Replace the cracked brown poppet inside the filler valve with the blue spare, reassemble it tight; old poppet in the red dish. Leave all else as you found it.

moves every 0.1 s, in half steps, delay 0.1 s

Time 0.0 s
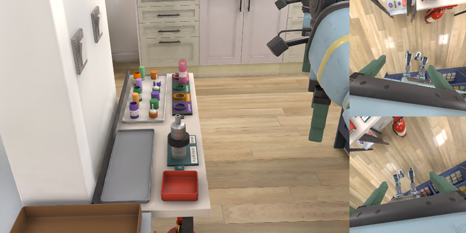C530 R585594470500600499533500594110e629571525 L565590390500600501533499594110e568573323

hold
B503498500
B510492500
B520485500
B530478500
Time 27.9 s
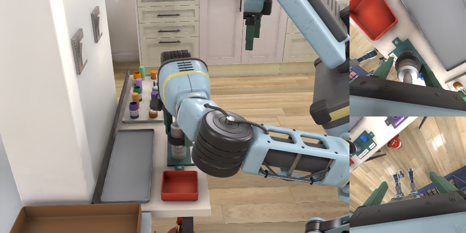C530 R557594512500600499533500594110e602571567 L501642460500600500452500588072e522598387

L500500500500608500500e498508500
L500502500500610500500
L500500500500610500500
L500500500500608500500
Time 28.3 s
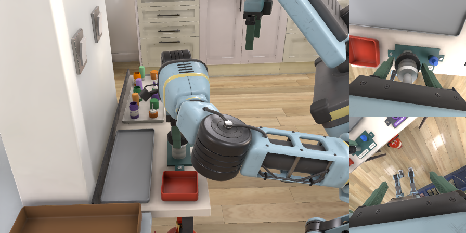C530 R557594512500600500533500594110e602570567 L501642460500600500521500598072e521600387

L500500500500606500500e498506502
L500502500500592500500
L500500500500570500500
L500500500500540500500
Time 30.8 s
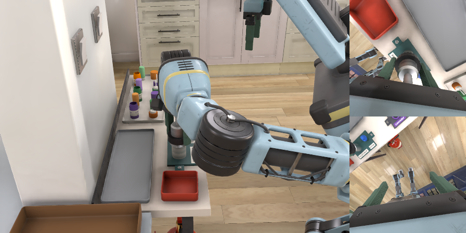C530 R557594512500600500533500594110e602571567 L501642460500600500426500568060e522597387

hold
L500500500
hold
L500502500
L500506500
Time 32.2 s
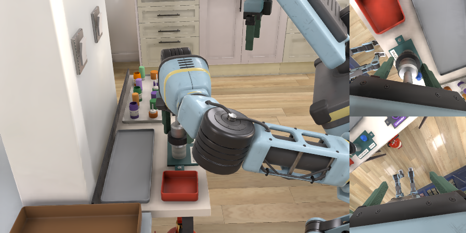C530 R557594512500600499533500594110e602571567 L501640460500600500423500563071e523596387

L500482500
L500494500
hold
hold
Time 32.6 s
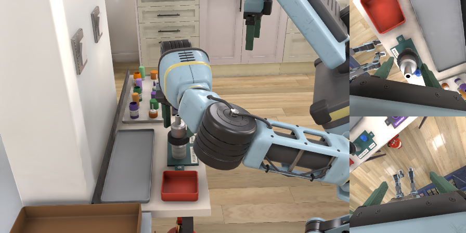C530 R557594512500600500533500594110e602571567 L501636460500600500423500563071e523594387

L500500500500500498460
L500500500500500498460
L500500500500500500460
L500500500500500500460
L500500500500500500460
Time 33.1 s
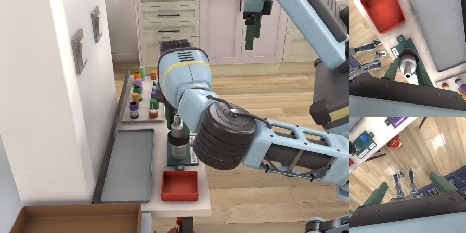C530 R557594512500600499533500594110e602571567 L501636460500600500423500563040e523594388

hold
L500492500
L500478500
L500458500
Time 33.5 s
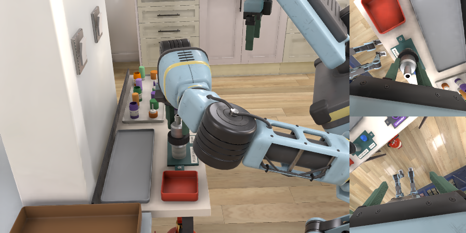C530 R557594512500600499533500594110e602571567 L501634460501600500423500563040e523594388

L498440500
L492432499
L482436499
L459456499
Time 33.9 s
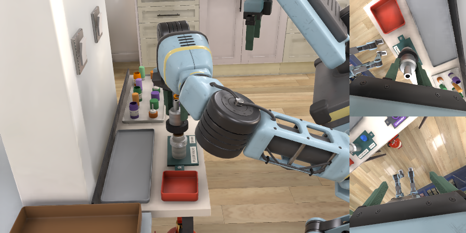C530 R557594512500600500533500594110e602571567 L500623460500600500423500563040e524589390

L433484500
L413510499
L404524499
L412540497
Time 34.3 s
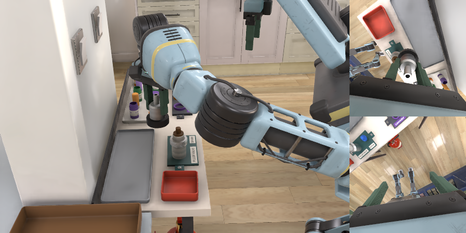C530 R557594512500600500533500594110e602571567 L485620460501600500423501563040e525589397

L431560498
L453580498
L476594500e488540492
L494592499
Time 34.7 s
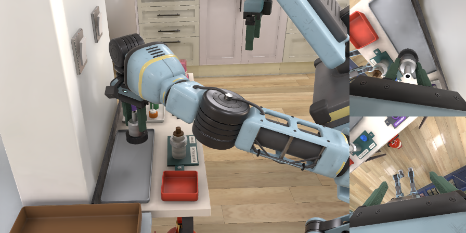C530 R557594512500600500533500594110e602571567 L472634459501600500423500563040e523595405

L500574498
L502552500
L502536500
L500522500
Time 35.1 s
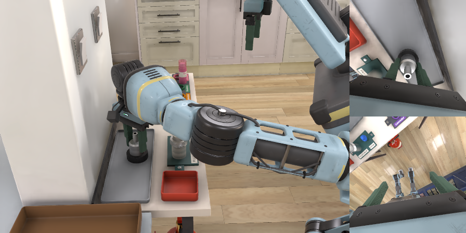C530 R557594512500600499533500594110e602571567 L471649459500600500423500563040e521603401

L500510500
hold
hold
L500508500500500500515
hold
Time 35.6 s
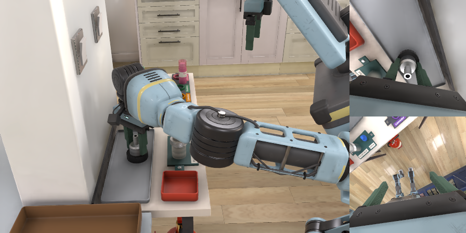C530 R557594512500600500533500594110e602571567 L471650459500600500423500563040e521604401

hold
hold
L502496500
L500478500
L500454502
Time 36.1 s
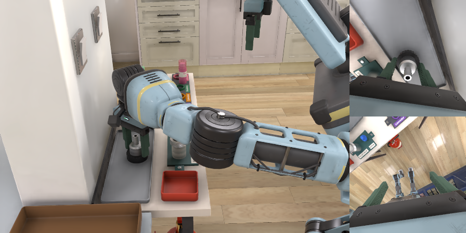C530 R557594512500600499533500594110e602571567 L471651459500600500423500563055e521603401

L500428502
L504414501
L520420500
L541438501
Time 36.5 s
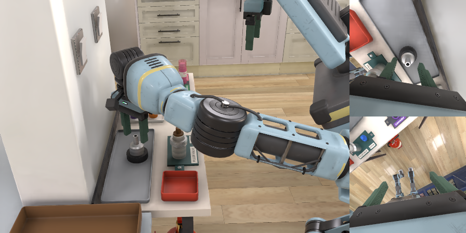C530 R557594512500600499533500594110e602571567 L472638459500600500423500563055e522598403

L565462501
L586480501
L593492500e503486449
L589500500e504488457
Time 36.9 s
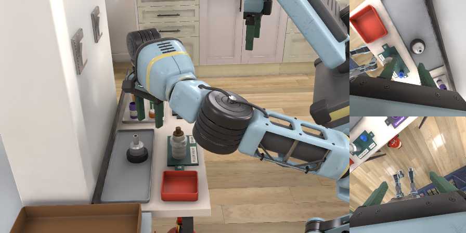C530 R557594512500600499533500594110e602571567 L487628460500600500423500564055e524592393

L571518501e502498467
L547534502
L524538500
L508534501
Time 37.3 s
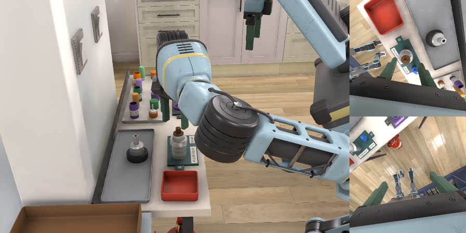C530 R557594512500600499533501594110e602571567 L500632460500600500423500563055e523593388

L502520500
L500508500
hold
hold
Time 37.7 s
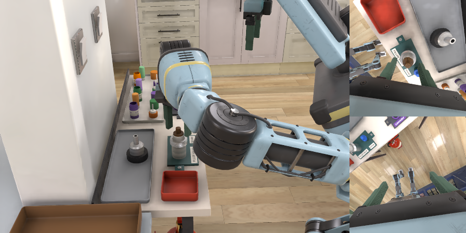C530 R557594512500600499533500594110e602571567 L501636460500600500423500563055e523594387

L500500500500500500460
L500500500500500500460
L500500500500500500460
L500500500500500500473
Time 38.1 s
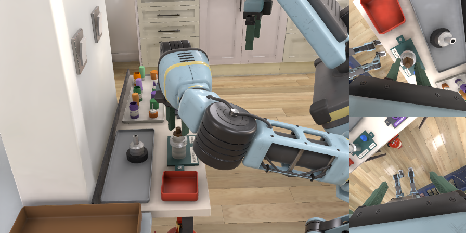C530 R557594512500600499533500594110e602571567 L501636460500600500423500563022e523594387

hold
hold
L500498500
L500484500500500500495
L500470500
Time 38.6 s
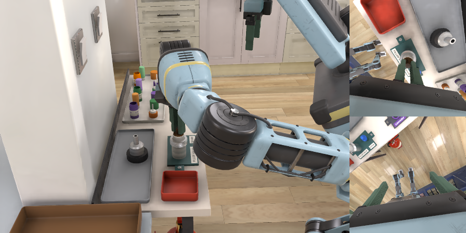C530 R557594512500600500533500594110e602571567 L501636460500600500423500563013e523594387

L500454498
L500448490
L501462471
L501484447
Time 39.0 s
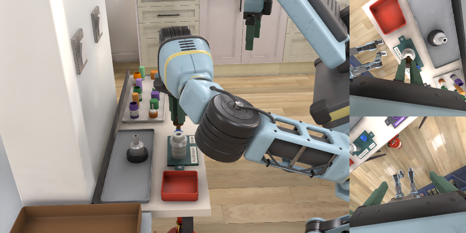C530 R557594512500600499533501594110e602571567 L501626457500600500423500563013e525590386

L501504425
L503516412
L504522408e517516416
L504522408e524514417
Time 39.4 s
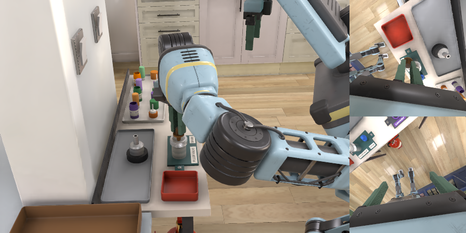C530 R557594512500600499533501594110e602571567 L501628439500600500423500563013e527593370

L503530416
L502542431
L500548457
L501544482
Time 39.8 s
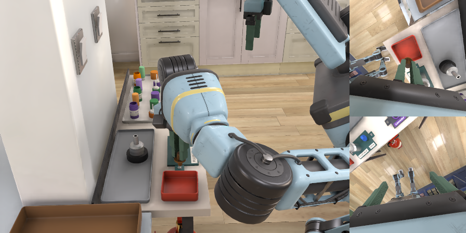C530 R557594512500600499533501594110e602571567 L502635426500600500423500563013e531597358

L501526496
hold
hold
L498516500
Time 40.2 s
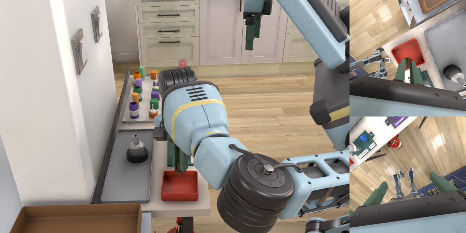C530 R557594512500600499533500594110e602571567 L502640424500600500423500563013e531600355

L498534500
L500542500
L502540500
L502532500
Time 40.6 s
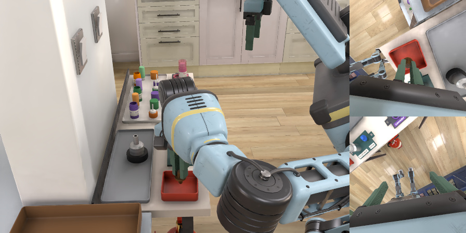C530 R557594512500600500533500594110e602571567 L502647424500600500423500563013e531604354

L500522500
L500512500
hold
hold
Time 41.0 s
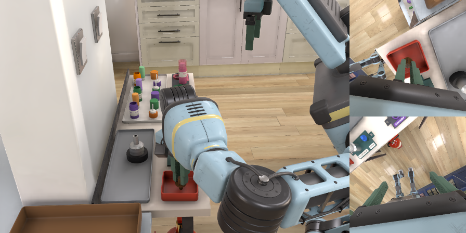C530 R557594512500600499533500594110e602571567 L502650424500600500423500563013e531605354

L500502500500500498518
hold
hold
hold
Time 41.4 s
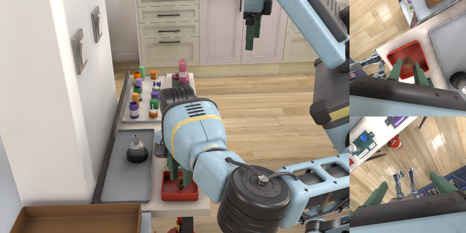C530 R557594512500600499533500594110e602571567 L502650424501600500423500563031e531605354

L500488500
L500466500
L499442504e501472508
L498426513e499460518
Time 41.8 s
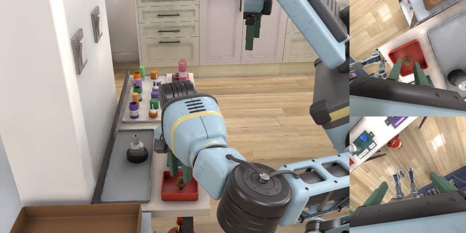C530 R557594512500600500533500594110e602571567 L502646424501600500423500563031e531604354

L500428533
L500448557
L498472580498500500500
L496488592
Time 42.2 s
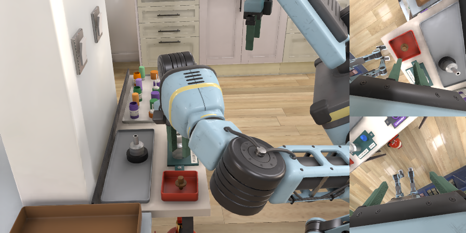C530 R557594512500600500533500594110e602571567 L502633433501600500423501563031e529596361

L497498596
L499502598
L499502598e489486587
L499500598
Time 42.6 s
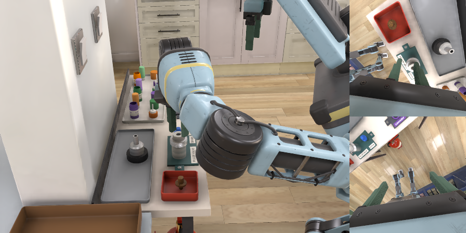C530 R557594512500600500533500594110e602571567 L501632454501600499423501563031e524594380

L499500596
L499504596
L498506582
L498514559
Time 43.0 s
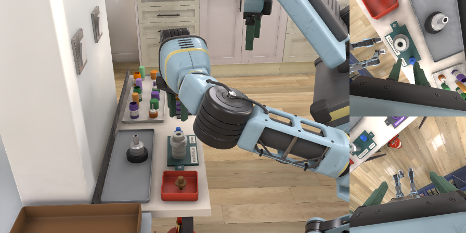C530 R557594512500600500533500594110e602570567 L501632474501600499423501563031e524592401

L498514533
hold
L500502500
hold
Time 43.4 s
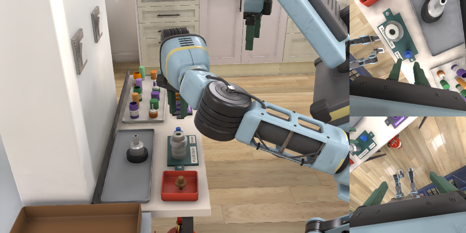C530 R557594512500600500533500594110e602570567 L501634481501600499423501563031e524593409

hold
hold
L498520498
L495540497
L496552499
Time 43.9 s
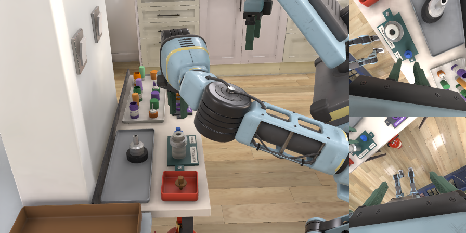C530 R557594512500600499533500594110e602570567 L501637480500600499423501563031e523595408

L500552500
L502544500
L500530500
L500514500
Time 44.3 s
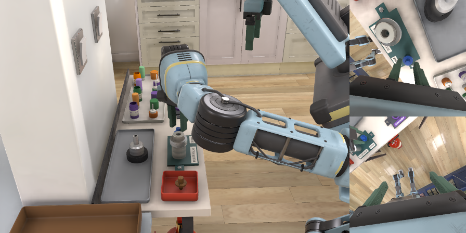C530 R557594512500600499533500594110e602570567 L500647480500600499423501563031e522600407

hold
hold
hold
L500500500500500502478
hold
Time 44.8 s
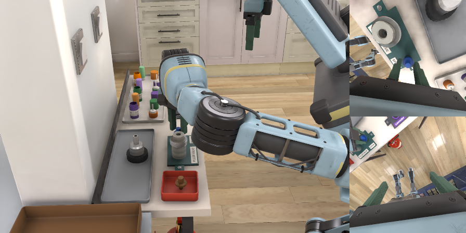C530 R557594512500600499533500594110e602570567 L500648480500600500423501563031e522600407

hold
hold
L498492500
L498476500500500500495
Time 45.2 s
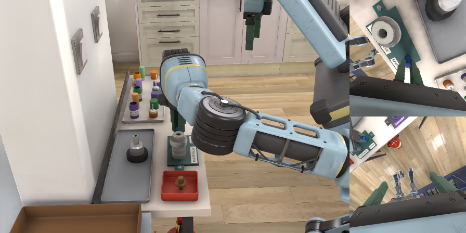C530 R557594512500600499533500594110e602570567 L500648480500600500423500563013e522600407

L500456500502500500504
L500438500e509464506
L500426498
L502420498
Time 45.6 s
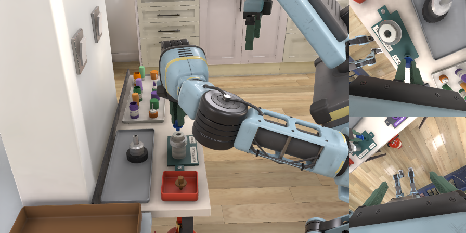C530 R557594512500600499533500594110e602571567 L500640480500600501423500563013e523596407

L501430486
L502452465
L500476441
L500492423
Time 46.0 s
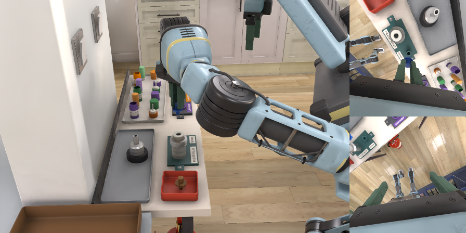C530 R557594512500600499533501594110e602571567 L501625475500600501423499563013e525589402

L500502423
L502506441
L502508467
L502506487
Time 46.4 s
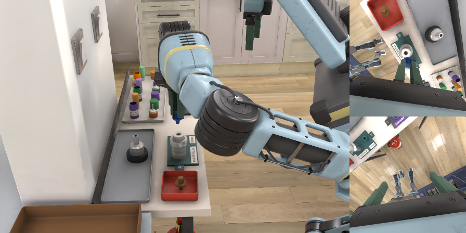C530 R557594512500600499533500594110e602571567 L501625461500600501423499563013e524590389

L500502498
hold
hold
L500516500
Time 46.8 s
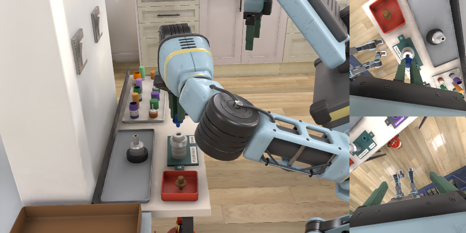C530 R557594512500600499533500594110e602571567 L501626460500600501423500563013e524590389

L500530500
L500534500
L500526500e497508496
L500522500e499502496
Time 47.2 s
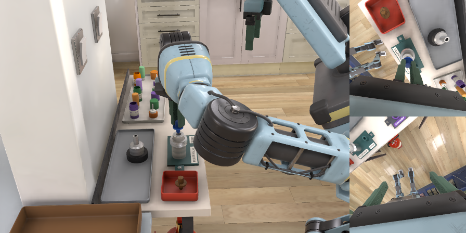C530 R557594512500600499533500594110e602571567 L501631460500600500423500563013e523593388

L500520500
L500520500
L500518498
L500512500
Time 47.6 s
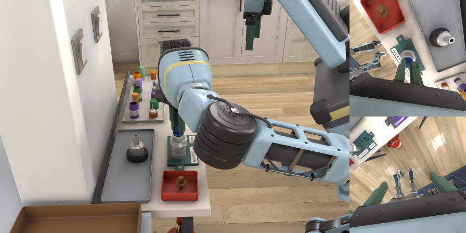C530 R557594512500600500533500594110e602570567 L501636460500600500423499563013e523594387

hold
L500506500
hold
L500506500500500498540
L500506500500500500540
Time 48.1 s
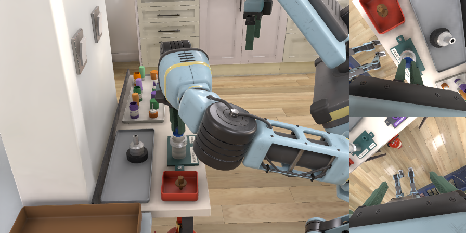C530 R557594512500600499533500594110e602570567 L501636460500600500423500563020e523594387

L500504500500500500540
hold
hold
hold
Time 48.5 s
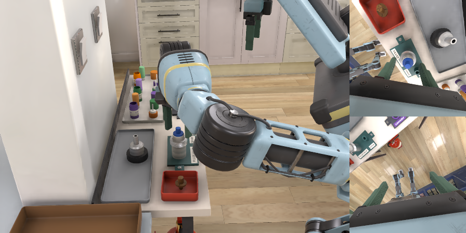C530 R557594512500600499533500594110e602570567 L501637460500600500423500563060e523595387

L500496500
L500480500
L498462500
L488454500
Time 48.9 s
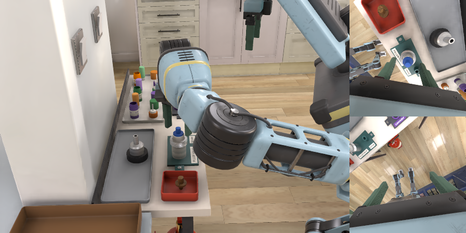C530 R557594512500600500533500594110e602570567 L501634460500600500423500563060e523594387

L474458501
L449476499
L427494499
L414506497
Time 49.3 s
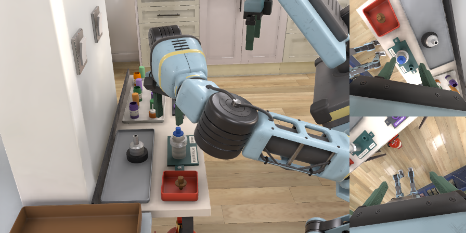C530 R557594512500600500533500594110e602570567 L491627460500600501423500563060e524591393

L410510498
L420518498
L435528497
L457538500
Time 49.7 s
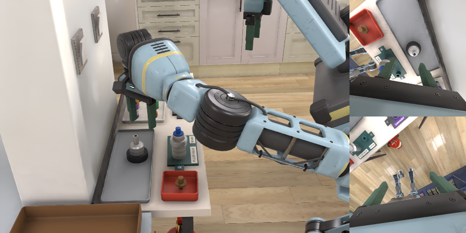C530 R557594512500600500533500594110e602570567 L474631459501600500423500563060e523594403

L478538500
L492526499
hold
hold
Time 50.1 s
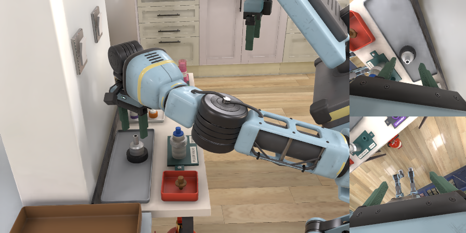C530 R557594512500600500533500594110e602570567 L471636459500600500423500563060e522597404

hold
L502518500
L502536500
L502552500
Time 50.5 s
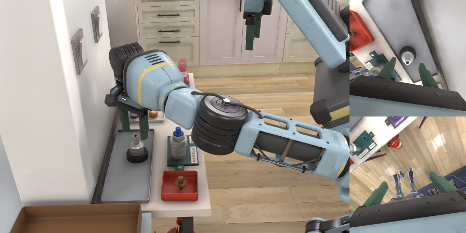C530 R557594512500600499533500594110e602570567 L471638459500600500423500563060e522598404

L500556500
L500548500
L500534500
L500518500
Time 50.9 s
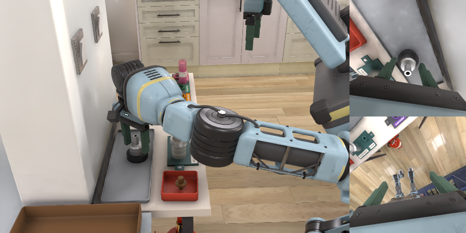C530 R557594512500600499533500594110e602570567 L471650459500600500423500563060e521604401

hold
hold
hold
L500500500498500500460
L500500500498500500460
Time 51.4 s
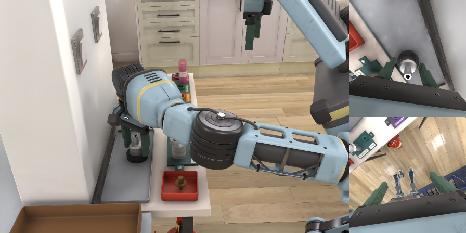C530 R557594512500600499533500594110e602570567 L471650459500600500423500563053e521604401

L500500502500500500460
L500498500500500500460
hold
hold
L500486500
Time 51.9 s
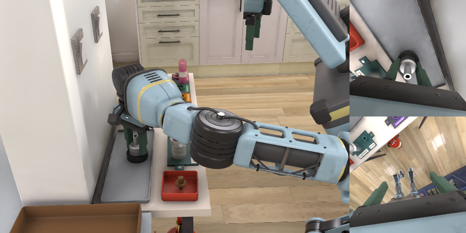C530 R557594512500600499533500594110e602570567 L471651459500600499423500563040e521604401

L500460500
L500430502
L500408502
L508398501
